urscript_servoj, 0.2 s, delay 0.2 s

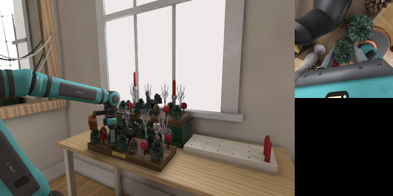R joints 2 -25 131 0 73 -144, 396 -9 96, 0 0 -100, -61 -79 0, 58. Camera -162 -694 445, 78 60 -15, 61 -79 -2
servoj([0.0280, -0.4276, 2.2820, 0.0028, 1.2827, -2.5146])
rq_move(121)

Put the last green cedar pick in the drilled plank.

servoj([0.0263, -0.4254, 2.2958, 0.0013, 1.2666, -2.5129])
rq_move(134)
